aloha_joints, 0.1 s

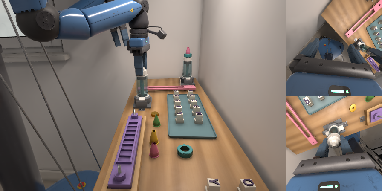R joints -22 -1 104 0 -103 -121, 403 -87 139, 0 0 -100, -61 -79 0, 40. L joints -6 -8 126 3 -107 -162, 401 171 218, 18 -6 -98, 18 -98 10, 94. Torso joints 845. Base. Camera 170 -747 312, 31 88 -37, 93 -35 -5
[-0.107, -0.145, 2.192, 0.047, -1.861, -2.826, 1.00, -0.379, -0.019, 1.819, 0.001, -1.797, -2.105, 0.42, 0.845, 0.000, 0.000, 0.000]

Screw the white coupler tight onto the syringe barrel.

[-0.107, -0.143, 2.190, 0.047, -1.862, -2.826, 1.00, -0.379, -0.019, 1.809, 0.000, -1.788, -1.652, 0.37, 0.845, 0.000, 0.000, 0.000]
